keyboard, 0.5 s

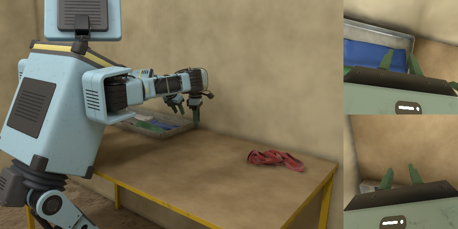R 133 460 1614, 7 100 -2, -30 0 -96, 42. L 46 458 1787, 35 85 40, 76 -1 -65, 41. Base. Camera 1366, 0 26 97, 100 -1 0

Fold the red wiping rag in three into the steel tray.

B 3 -57 -0.6
